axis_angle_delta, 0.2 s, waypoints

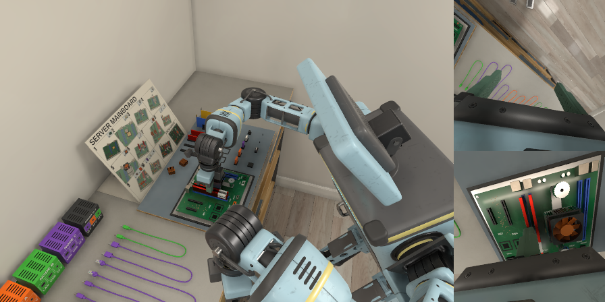R 510 -255 72, 2 0 -100, -49 -87 -1, 0. L 523 201 300, 0 0 -100, 0 100 0, 110. Base. Camera 585 462 947, -14 -71 -69, -98 18 0

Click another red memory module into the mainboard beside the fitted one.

right position: 0.0 -0.2 -1.2; rotation: -0.04 0.99 -0.09 1.1
left position: 0.3 -0.1 0.0; rotation: 0.39 0.92 0.04 0.2
base: 0.0 0.0 0.0
